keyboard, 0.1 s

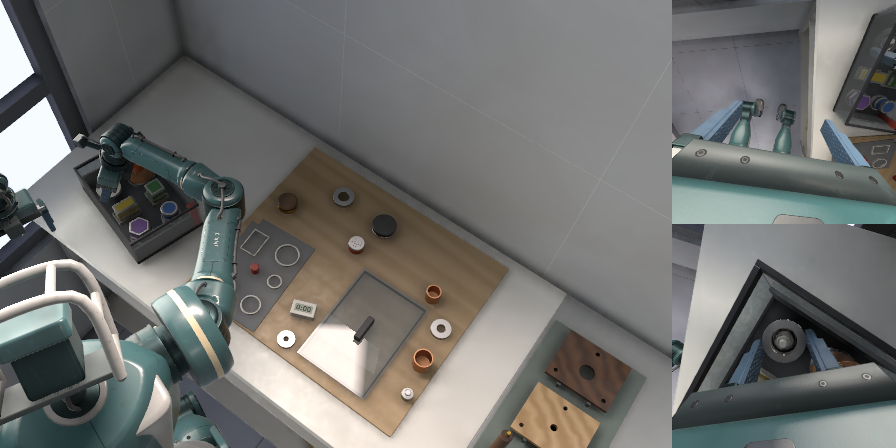R -508 1549 1009, -32 95 4, 12 0 99, 58. L -600 1358 751, 0 100 0, 81 0 58, 110. Base. Camera 2386, 2 86 51, 100 -3 0

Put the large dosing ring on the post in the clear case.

R> f2 x4
